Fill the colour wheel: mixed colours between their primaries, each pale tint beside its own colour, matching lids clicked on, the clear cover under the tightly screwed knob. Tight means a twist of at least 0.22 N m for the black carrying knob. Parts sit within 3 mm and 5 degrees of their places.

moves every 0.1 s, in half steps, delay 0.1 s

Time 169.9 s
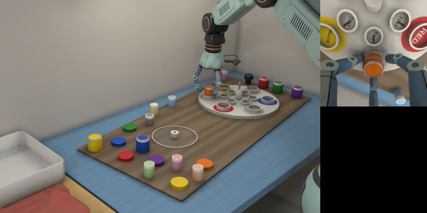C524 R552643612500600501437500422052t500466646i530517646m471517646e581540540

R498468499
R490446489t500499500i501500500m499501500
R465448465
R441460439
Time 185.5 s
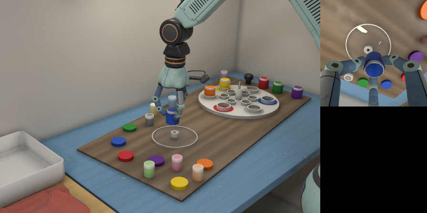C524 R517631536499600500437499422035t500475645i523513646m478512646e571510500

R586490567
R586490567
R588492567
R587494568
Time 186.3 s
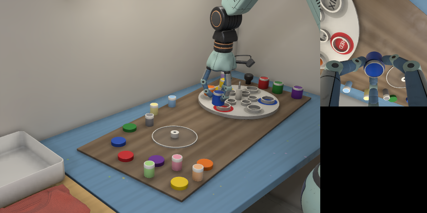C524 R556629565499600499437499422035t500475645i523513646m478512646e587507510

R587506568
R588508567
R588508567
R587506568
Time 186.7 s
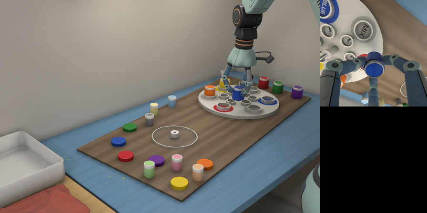C524 R575630579499600499437499422035t500475645i523513646m478512646e593510518

R586506567
R586508567
R580510561
R572512555
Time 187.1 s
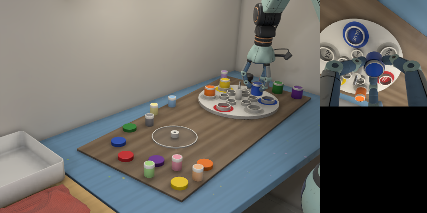C524 R594632594499600499437499422035t500475645i523513646m478512646e600515528

R550524537
R527532521503500499500
R509522508
hold
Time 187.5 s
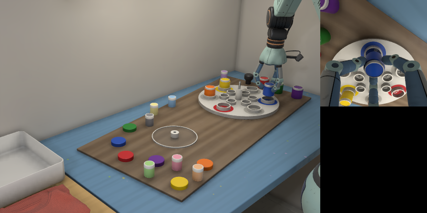C524 R606637603499600499437499422035t500475645i523513646m478512646e605521535

R500502500501500498500
hold
hold
hold
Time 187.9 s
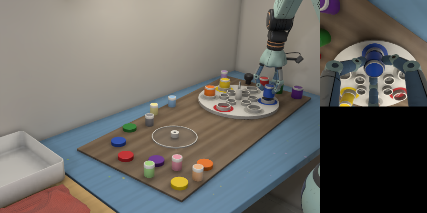C524 R606638603500600500437500422035t500475645i523513646m478512646e605521535

R497502498
R495508497
R497510498
R500510500i478489489m522489489
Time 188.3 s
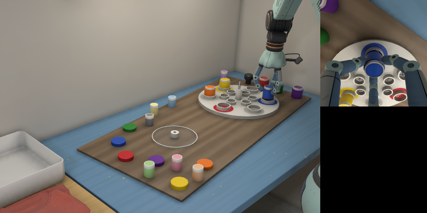C524 R605639603500600500437500422035t500475645i523513646m478512646e605521535

R502510501
R502512501
R500512500
R500510500
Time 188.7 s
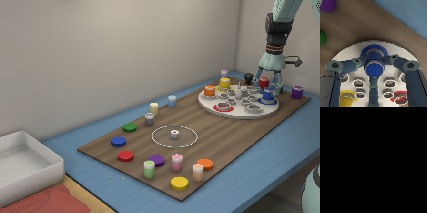C524 R605641603500600500437500422035t500475645i523513646m478513646e605523537

R500508500t500510496i486493494m514493494
R500506500t500502499i497499499m503499499
Rt500498500i501501500m499501500
Rt500496500i503502500m497502500
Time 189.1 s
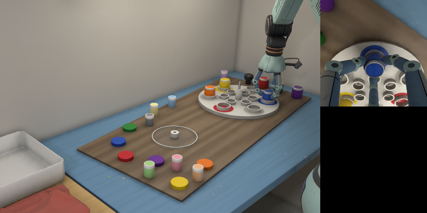C524 R605643603500600500437500422037t500475645i524514646m477513646e605524537

Rt500493500i505503500m494503500
Rt500493501i505503500m493504500
Ri503502500m495503500
hold
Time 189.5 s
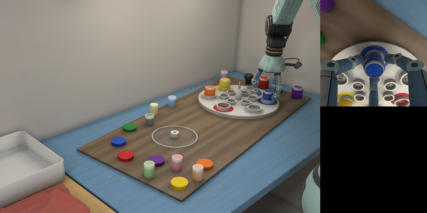C524 R605643603500600500437500422051t500467646i529517646m471517646e605524537

hold
hold
R500476500
R505454503t500498500i501501500
R526446515
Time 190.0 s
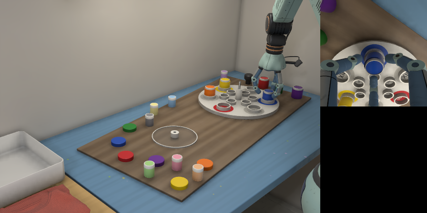C524 R605639603500600500437500422053t500466646i530517646m470518646e605523536

R548454529
R565470539
R573486546
R575502547
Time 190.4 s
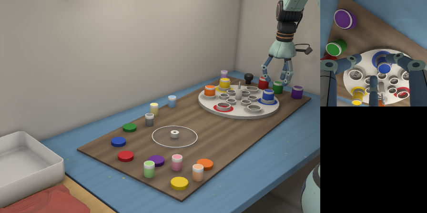C524 R617631610500600500437500422055t500464646i531518646m470518646e609521536

R574514544
R569522541
R562524537
R550522530
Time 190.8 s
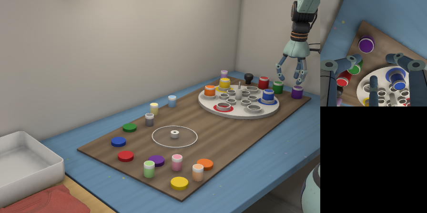C524 R632634619500600500437500422055t500464646i531518646m470518646e618529543

R536516521
R517508510
R505502503
hold
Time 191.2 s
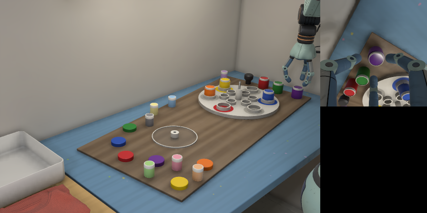C524 R639637623500600500437500422055t500464646i531518646m470518646e623535547

R500500500
hold
R499508495
R498518487
R498534492
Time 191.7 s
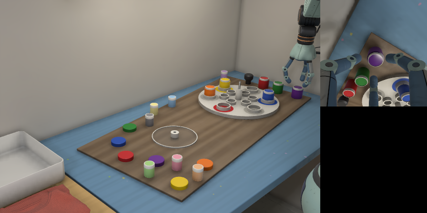C524 R639638622500600500437500422055t500464646i531518646m470518646e622535547

R499544497t500506500i495497500m504497500
R500536500t500503499i497498499m503498499
R500518500t500512497i485491495m515492496
Rt500504500i496498500m503498500
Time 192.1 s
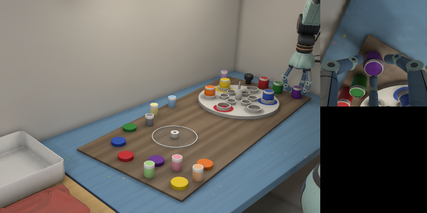C524 R639646621500600500437500422047t500468646i527516646m473516646e623538549

Rm502499501
Rt500504499i494497498m506497498
Rt500515494i480488490m520489490
Rt500525487i469482480m531482480
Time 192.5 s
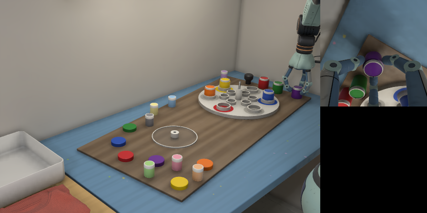C524 R639646621500600500437500422038t500472646i523513645m477513645e623538549

Rt500525487
R500496500i470483481m529483482
R497474498t500524488
R489450491
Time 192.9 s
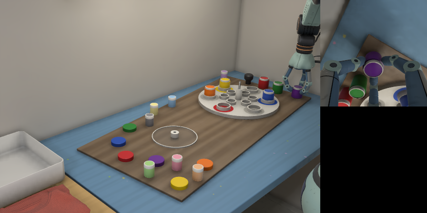C524 R639645621500600500437500422035t500474645i522513645m479513644e623538549

R467440473
R445442456
R434446447
R429450444
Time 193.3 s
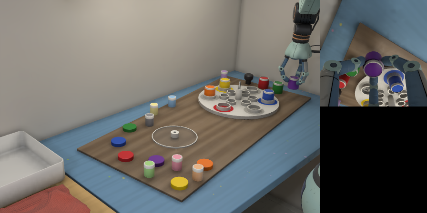C524 R630633614500600501437501422035t500474645i522513645m479512644e618528542

R427454443
R425460442
R425486442
R425512439
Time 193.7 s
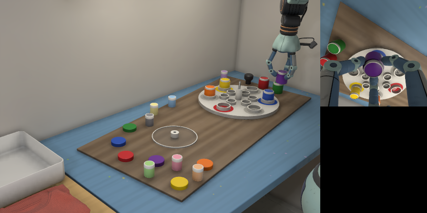C524 R614624602500600501437501422035t500474645i522513645m479512644e610515530

R426530440
R426538440
R431536445
R438536451
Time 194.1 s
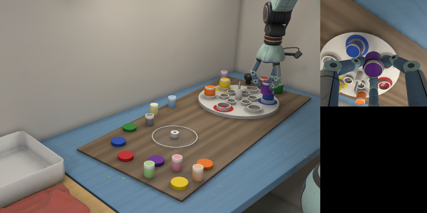C524 R598631589501600501437501422035t500474645i522513645m479512644e602511524

R454534463
R470530475
R486518489
hold
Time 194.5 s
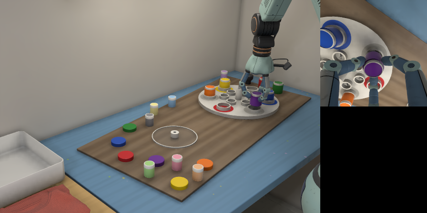C524 R589637581500600500437501422035t500474645i522513645m479512644e597512523

hold
hold
R500502500
R498506499
R498508499
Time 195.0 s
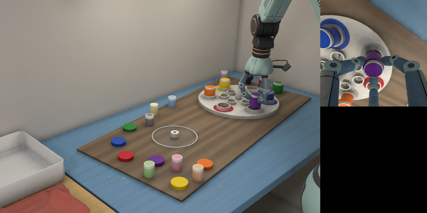C524 R588638581500600500437500422035t500474645i522513645m479512644e597512523

R500510500
R500510500
R500510500
R500510500
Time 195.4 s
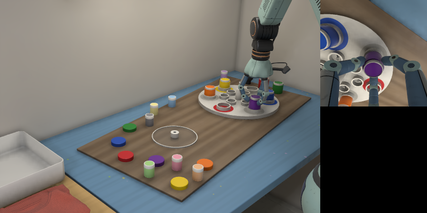C524 R588640581500600500437500422035t500474645i522513645m479512644e596513524

R500512500
R500512500t500520490i475486486m523486487
Rt500508497i490494496m509494496
Rt500499500i501500500m499500500
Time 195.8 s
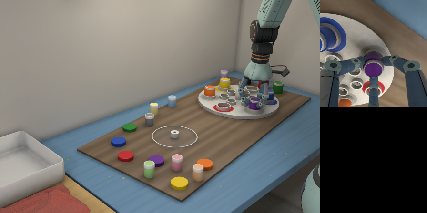C524 R588643581500600500437500422035t500474645i522513645m479513644e596514526

Rt500497500i502501500m498501500
Rt500496500i504502500m497502500
Rt500497500
hold
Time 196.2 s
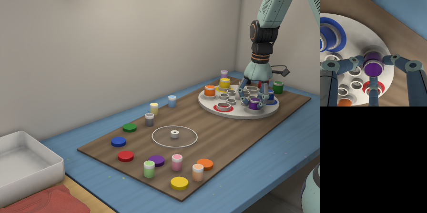C524 R588643581500600500437500422042t500470645i525515645m476514645e596514526

Rt500498501i503502501m497502501
Rt500497501i503502501m496502501
Rt500497501i503502501m496502501
Rm497502501
Rt500498501
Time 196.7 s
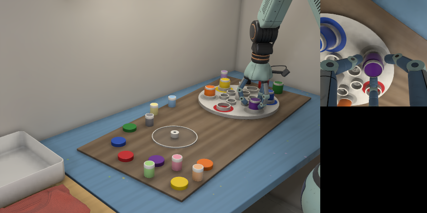C524 R588643581500600500437500422053t500465646i530517646m470517646e596514526

Rm498501501
Ri501501500
R498482503
R495462509
R488452516
R481448524
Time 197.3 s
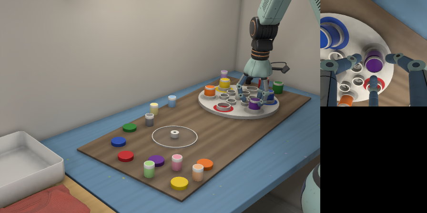C524 R588639582500600500437500422055t500464647i530518646m469518647e596513524

R480458525
R485470521
R493484512
hold
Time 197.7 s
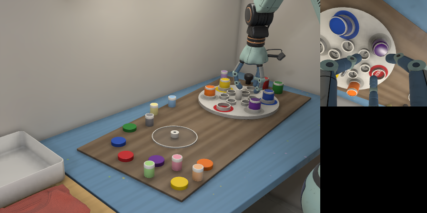C524 R584629588500600500437500422055t500464647i530518646m469518647e596511522

hold
R500500500
hold
B500498500
B500494500
B500489500
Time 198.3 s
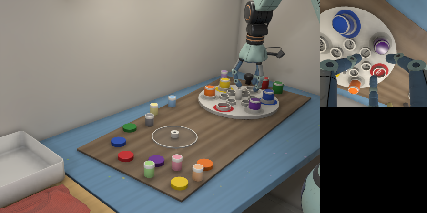C524 R584629588500600500437500422055t500464647i531518646m469518647e596511522

B500484500
B500479500
B500475500
B499473500
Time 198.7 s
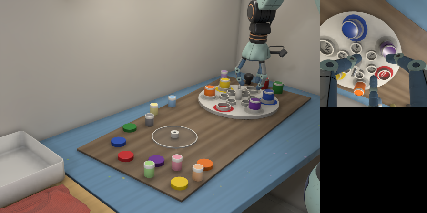C524 R588629593500600500437501422055t500464647i530518646m469518647e600511527

B499470500
B500467500
B500465500
B500464500
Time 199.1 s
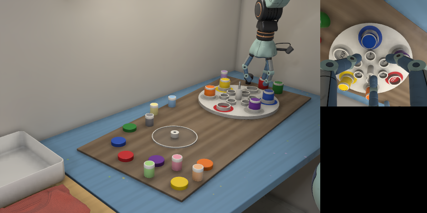C524 R597629603500600500437500422055t500464647i530518646m469518647e609511537

B500464499
B500463499
B500464500
B500465500
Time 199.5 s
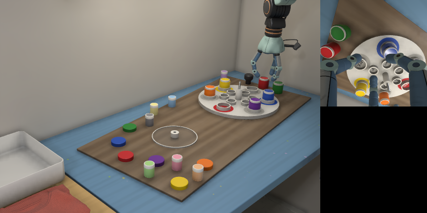C524 R607629615500600500437500422055t500464647i531518646m469518647e619511550

B500467500
B500470500
B500474500
B500477500
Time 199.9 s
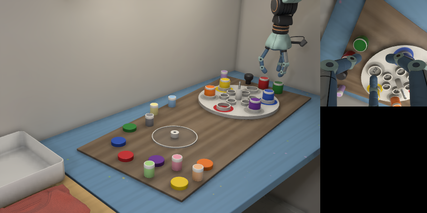C524 R616629627500600500437500422055t500464647i531518646m469518647e628511561

B500481500
B500485500
B500489500
B500494500
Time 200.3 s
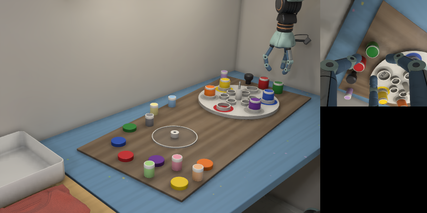C524 R622629634500600500437500422055t500464647i531518646m469518647e634511568

hold
hold
R499540495
R502576492
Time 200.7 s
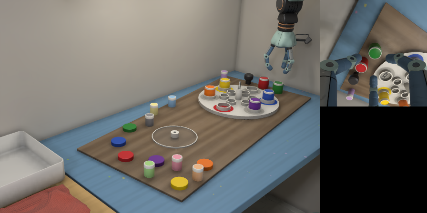C524 R623629635500600500437500422055t500464647i530518646m469518647e635511569

R501578494
R499560497t500506500i496497501m505497500
R501536498i491495501
R500516500t500506500i492495500m505497500
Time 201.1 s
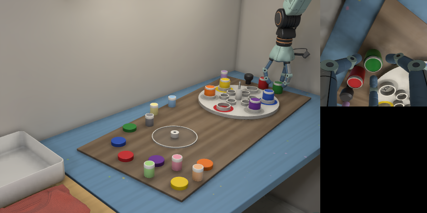C524 R623644634500600500437500422053t500466647i530518646m470517647e633518576

R500506500t500506500m505497500
Rt500504499i496497498m505498499
Rt500512495i485491493m515491493
Rt500517493i479488489m521488489
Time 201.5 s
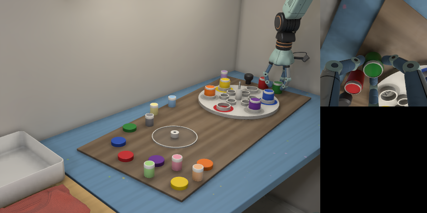C524 R623646634500600500437500422039t500472647i523513647m476514647e633519577

Rt500514494i482490491m518489491
Rt500513495i483490492m516490492
R500494500i484491493m516491493
R500472500
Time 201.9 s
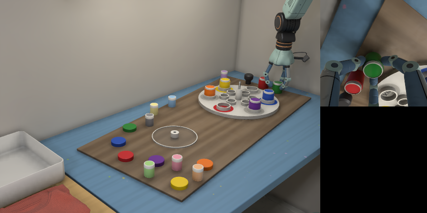C524 R623646634500600500437500422036t500474646i521512646m477513646e633519577

R496450500
R481436496
R461434491t500514494i482489491m518489491
R434462486t500516493i480488489m520488490
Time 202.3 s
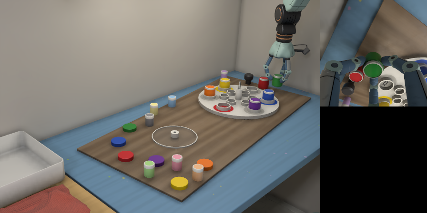C524 R621637633500600501437500422036t500474646i521513646m477514646e633514572

R412492483t500518492i478487488m522487488
R409508481
R420514482
R447524487499500502500
